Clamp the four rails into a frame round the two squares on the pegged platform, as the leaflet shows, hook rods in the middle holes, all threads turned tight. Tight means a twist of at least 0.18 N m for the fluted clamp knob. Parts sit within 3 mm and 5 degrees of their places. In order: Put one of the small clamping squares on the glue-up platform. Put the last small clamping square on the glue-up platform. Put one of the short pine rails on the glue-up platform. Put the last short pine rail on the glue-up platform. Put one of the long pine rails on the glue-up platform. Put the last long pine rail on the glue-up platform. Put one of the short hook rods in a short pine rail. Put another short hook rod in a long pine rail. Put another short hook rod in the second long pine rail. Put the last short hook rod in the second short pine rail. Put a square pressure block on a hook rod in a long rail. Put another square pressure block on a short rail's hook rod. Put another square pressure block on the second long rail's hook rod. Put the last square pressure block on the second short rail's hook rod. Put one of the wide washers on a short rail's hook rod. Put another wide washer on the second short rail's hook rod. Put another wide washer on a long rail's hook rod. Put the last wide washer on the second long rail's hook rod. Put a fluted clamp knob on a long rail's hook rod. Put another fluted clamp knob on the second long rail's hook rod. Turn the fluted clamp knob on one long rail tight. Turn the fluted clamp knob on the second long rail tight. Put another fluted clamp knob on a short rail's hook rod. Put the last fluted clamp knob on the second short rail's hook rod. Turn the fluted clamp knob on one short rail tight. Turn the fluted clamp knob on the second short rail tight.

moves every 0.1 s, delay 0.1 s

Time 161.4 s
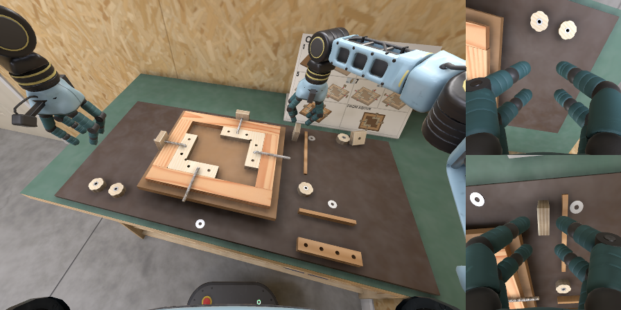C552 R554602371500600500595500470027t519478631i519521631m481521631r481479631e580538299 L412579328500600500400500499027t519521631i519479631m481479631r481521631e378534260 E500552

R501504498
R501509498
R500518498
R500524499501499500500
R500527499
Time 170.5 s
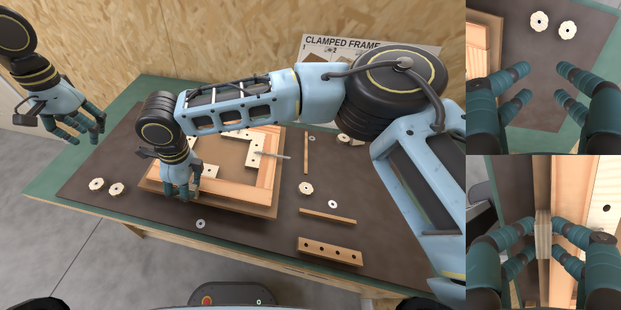C552 R470603307499600500524500597014t519485630i519515631m481515630r481485631e546533301 L412579328500600500400500499027t519521631i519479631m481479631r481521631e378534260 E500552

Rt500496500i500505500m500505500r500496500
hold
Rr500497500
Rt500498500i500502500m500502500r500498500
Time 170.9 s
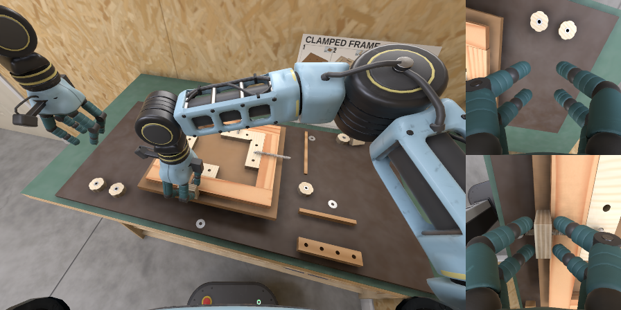C552 R470603307499600500524500597022t519481630i519519631m481519631r481481631e546533301 L412579328500600500400500499027t519521631i519479631m481479631r481521631e378534260 E500552

R501499499i500502500r500498500
R501497499
R501494499t500499500m500501500
R502486499t500499500
R505479500t500496500i500504500m500504500r500496500
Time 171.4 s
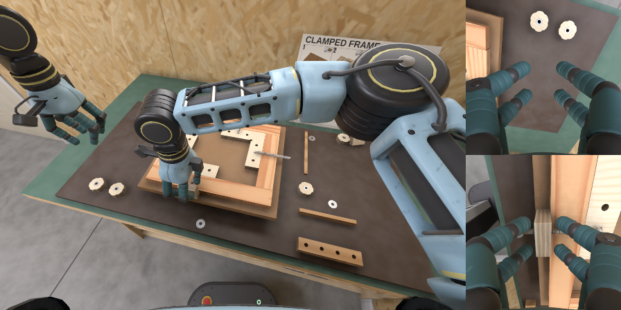C552 R470602307499600500524500597026t519479630i519521631m481521631r481479631e546533301 L412579328500600500400500499027t519521631i519479631m481479631r481521631e378534260 E500552

R513474504500499500500t500496500
R523475508500498500500t500497500e521486499
R539482515500497500500
R552491521500496500500t500500501
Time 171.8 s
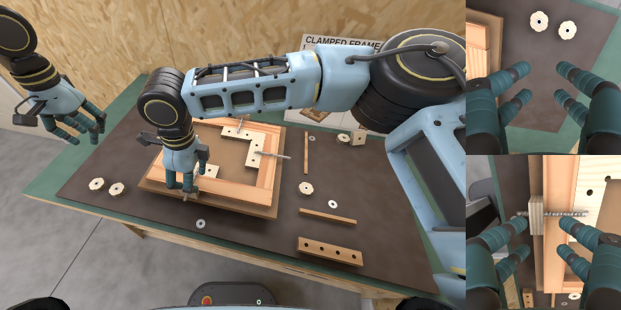C552 R475593309499600500522500597034t519475630i519525631m481524631r481475631e550529301 L412579328500600500400500499027t519521631i519479631m481479631r481521631e379534261 E500552

R562499525500496499500
R567503527500496499500
R569505527500495499500e555505491
R569506528500495499500e554505487
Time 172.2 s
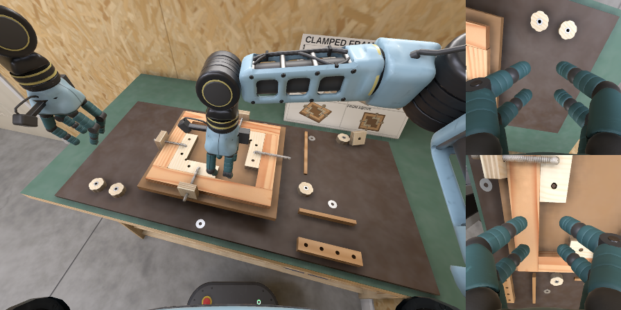C552 R493592317499600500518500598034t519475631i519525631m481525631r481475631e568529300 L412579328500600500400500499027t519521631i519479631m481479631r481521631e378534260 E500552

R569506528500495499500e549506485
R569506528500495499500e546509483
R569506528500495499500e542509481
R570506528500496499500e538510480
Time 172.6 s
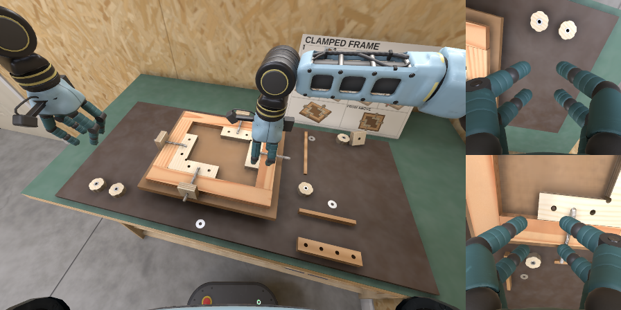C552 R517595327499600500512500599034t519475631i519525631m481525631r481475631e587531295 L412579328500600500400500499027t519521631i519479631m481479631r481521631e378534260 E500552

R570506528500496499500e533508480
R570506528500496499500
R569506528501495499500
R569506528501495499500
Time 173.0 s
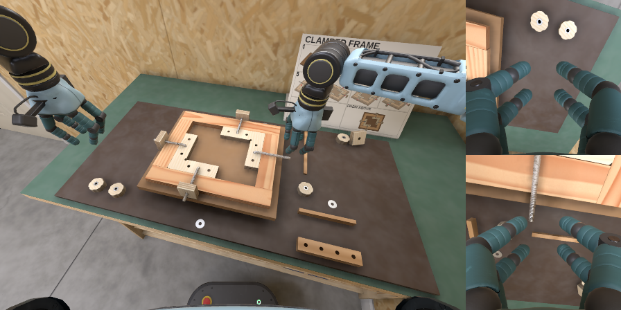C552 R544597339499600500506500600034t519475631i519525631m481525631r481475631e600534288 L412579328500600500400500499027t519521631i519479631m481479631r481521631e378534260 E500552

R569507528500495499500
R570506528500495499500e510507492
R570506528500495499500e506507495
R570506528501495499500e501505501
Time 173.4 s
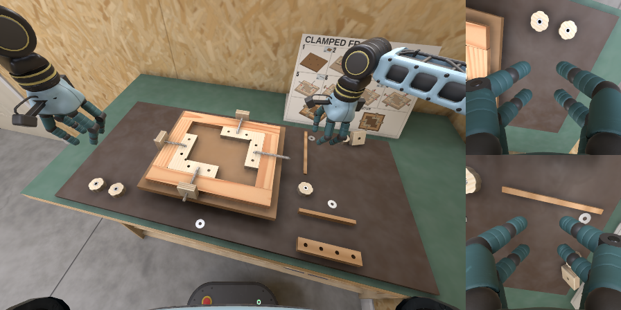C552 R568599350499600499500501600034t519475631i519525631m481525631r481475631e606538283 L412579328500600500400500499027t519521631i519479631m481479631r481521631e378534260 E500552

R569506528501496499500
R568506528501496499500
R563506526501496499500
R555505522501496499500
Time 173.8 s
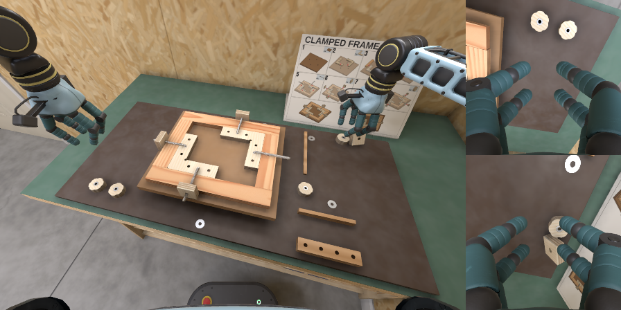C552 R592601360498600499494501600034t519475631i519525631m481525631r481475631e606540284 L412579328500600500400500499027t519521631i519479631m481479631r481521631e378534260 E500552

R541503516
R527502510501498498500
R514501505
hold
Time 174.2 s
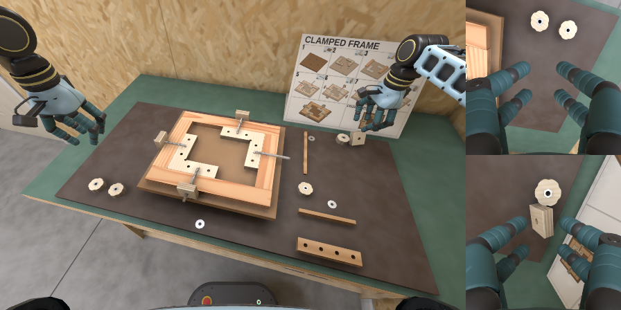C552 R606602366499600500491500600034t519475631i519525631m481525631r481475631e600543289 L412579328500600500400500499027t519521631i519479631m481479631r481521631e378534260 E500552

hold
hold
R499500499500500500500
hold
hold
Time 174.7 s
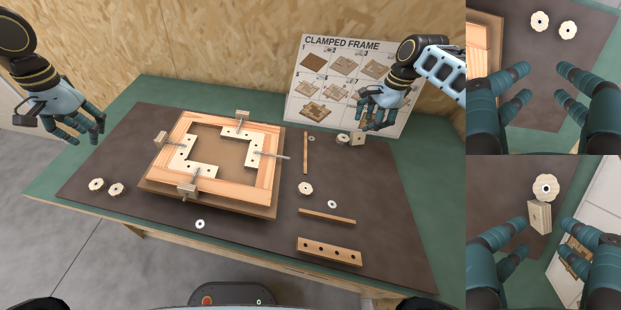C552 R606603366500600500490500600034t519475631i519525631m481525631r481475631e599543290 L412579328500600500400500499027t519521631i519479631m481479631r481521631e378534260 E500552

R499504498500499500500
R499509498500498500500
R499519498500496500500
R498526498500496500500
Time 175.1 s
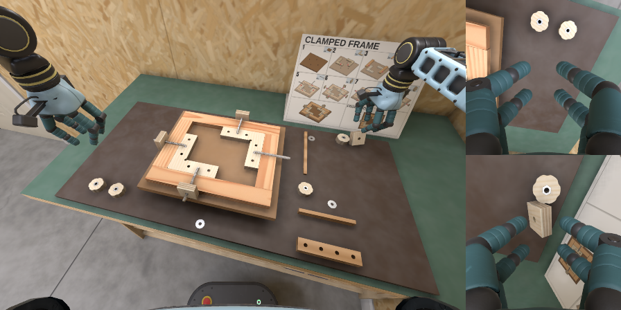C552 R606605366500600500489500599034t519475631i519525631m481525631r481475631e599544290 L412579328500600500400500499027t519521631i519479631m481479631r481521631e378534260 E500552

R498527498501496500500
R499522497t500503499i500497500m500497500r500503500
R500514495t500504499i500495499m500495499r500505499
R501507494500500500500t500502500i500497500m500498500r500503500
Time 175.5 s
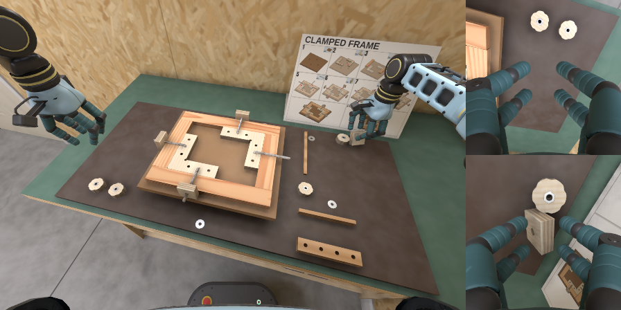C552 R606614366500600500485500599032t519476631i519524631m481524631r481476631e599548290 L412579328500600500400500499027t519521631i519479631m481479631r481521631e378534260 E500552

R501502493t500504499i500494499m500495499r500506499e503497498 Le501500502
R501500493t500499501i500501501m500501501r500499501
R501499494t500499501i500501501m500501501r500499501
R501500494t500499501
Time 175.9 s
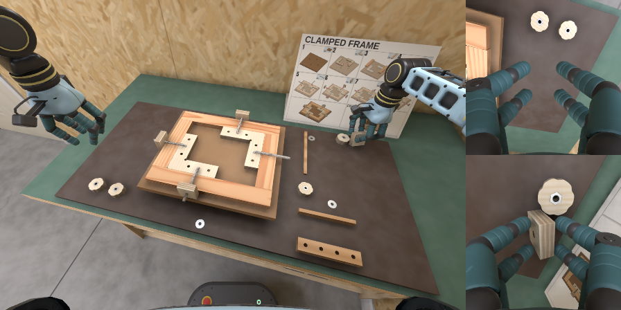C552 R606615364500600500485500599026t519479631i519521631m481521631r481480631e601547288 L412579328500600500400500499027t519521631i519479631m481479631r481521631e378534260 E500552

R501499494
R500499494
R500499494
R500499494
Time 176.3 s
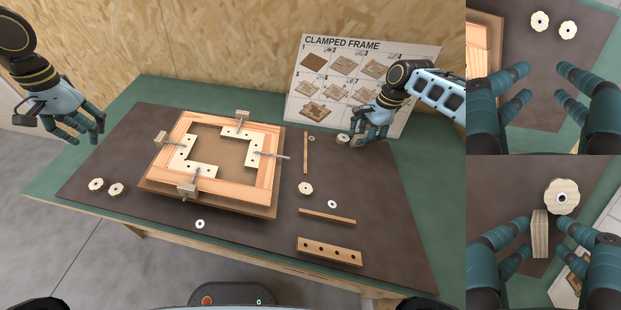C552 R606615362500600500485500599028t519478631i519522631m481522631r481478631e603547287 L412579328500600500400500499027t519521631i519479631m481479631r481521631e378534260 E500552

R501499495
hold
hold
hold
hold
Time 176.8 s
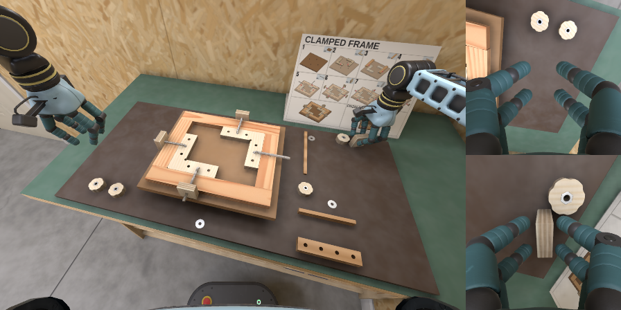C552 R606615361500600500485500599028t519478631i519522631m481522631r481478631e605547285 L412579328500600500400500499027t519521631i519479631m481479631r481521631e378534260 E500552

hold
R499500498
hold
R499499498
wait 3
R500500500m500499500
R501500500
hold
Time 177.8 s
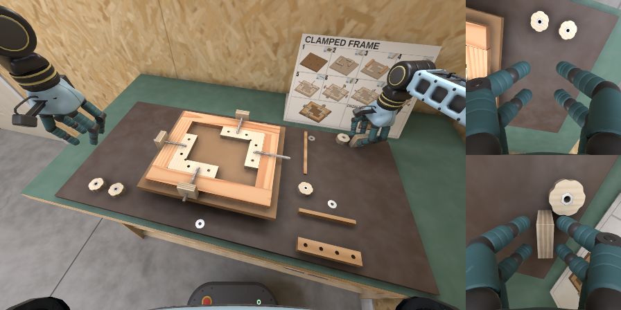C552 R606615361500600500485500599028t519478631i519522631m481522631r481478631e605547285 L412579328500600500400500499027t519521631i519479631m481479631r481521631e378534260 E500552

Rt500506500i500494500m500495500r500506500
Rm500495500
Rt500506500m500495500
Rt500505500i500494500m500495500r500506500
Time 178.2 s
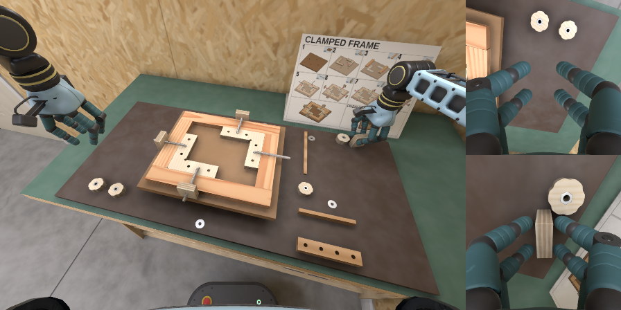C552 R607615361500600500485500599020t519482632i519519631m481519631r481482631e604547286 L412579328500600500400500499027t519521631i519479631m481479631r481521631e378534260 E500552

Rt500504499i500495499m500496499r500505499
Rt500508497i500488496m500489496r500511496
Rt500512495i500481492m500482492r500518492
R500497499t500511495i500481491
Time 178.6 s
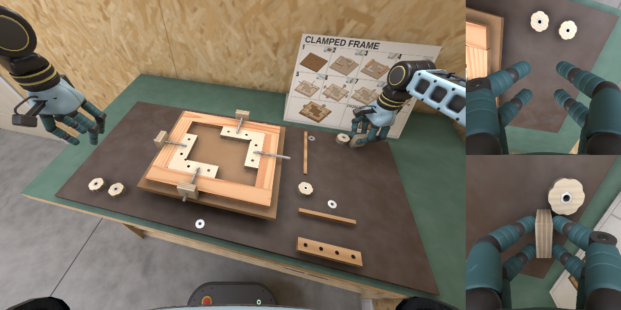C552 R607615361500600500485500599014t519486631i519516632m481516631r481485631e604547286 L412579328500600500400500499027t519521631i519479631m481479631r481521631e378534260 E500552

R499494499t500511495i500481491m500482492r500517492
R499487499500499499500r500517492
R497480497500498499500t500512495
R489474494500494500500m500482492
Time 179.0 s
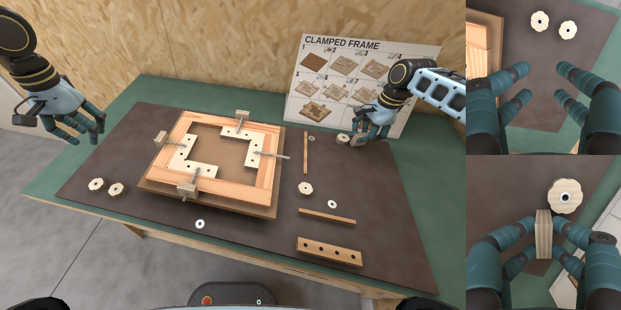C552 R606613362500600500485500599013t519486631i519515631m481515631r481486631e604546285 L412579328500600500400500499027t519521631i519479631m481479631r481521631e378534260 E500552

R478472490500489500500
R464477484500480500500
R451484479500473500500e509491489
R441491475500468500500e506492493
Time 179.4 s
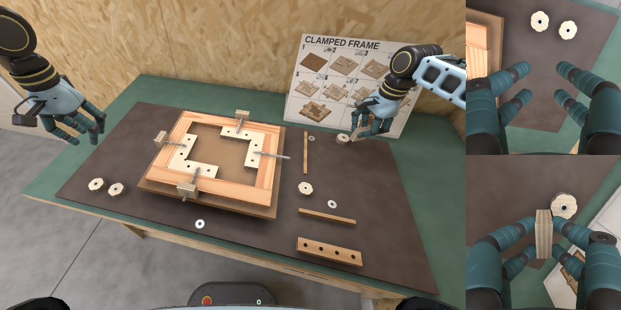C552 R600604359500600500472500596013t519486631i519515631m481515631r481486631e607542282 L412579328500600500400500499027t519521631i519479631m481479631r481521631e378534260 E500552

R436495472499466501500e503492495
R434497471499464501500
R433497471499463501500
R433497471499463501500
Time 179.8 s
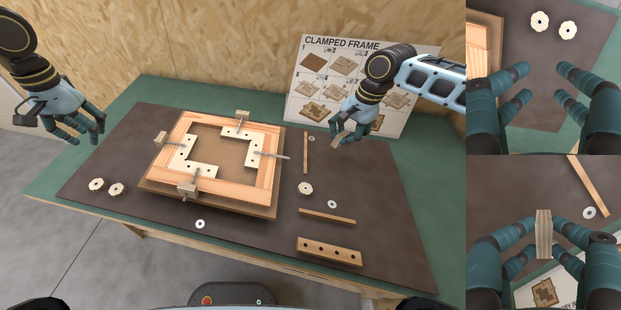C552 R578602350501600501437500577012t519486631i519515631m481515631r481486631e610540280 L412579328500600500400500499027t519521631i519479631m481479631r481521631e378534260 E500552

R434497471499464500500
R439498473499467500500
R448498477499471501500e484495515
R461499483499479501500
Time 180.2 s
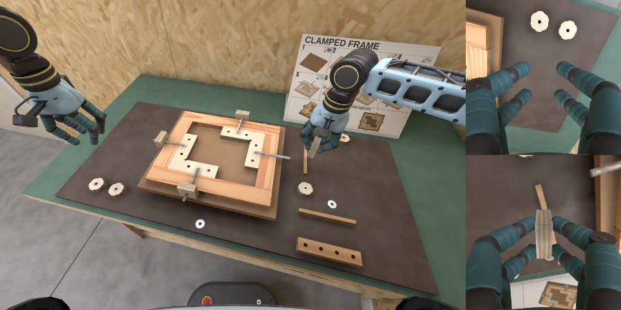C552 R556601340501600501410501543012t519486631i519515631m481515631r481486631e606539283 L412579328500600500400500499027t519521631i519479631m481479631r481521631e378534260 E500552

R474499488499486501500
R487500493
R495500496500497501500
hold
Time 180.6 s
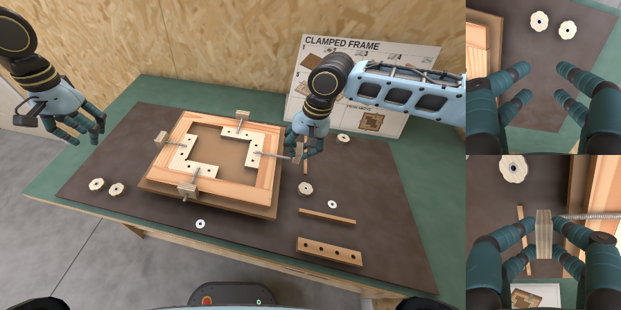C552 R545601336501600500403501524012t519486631i519515631m481515631r481486631e603538286 L412579328500600500400500499027t519521631i519479631m481479631r481521631e378534260 E500552

hold
hold
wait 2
R501499500
hold
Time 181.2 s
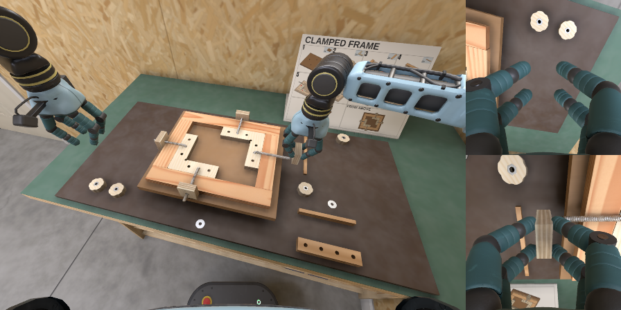C552 R544601336500600500403500523012t519486631i519515631m481515631r481486631e603538286 L412579328500600500400500499027t519521631i519479631m481479631r481521631e378534260 E500552

hold
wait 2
R500501497
R500502496500499500500
R499503495
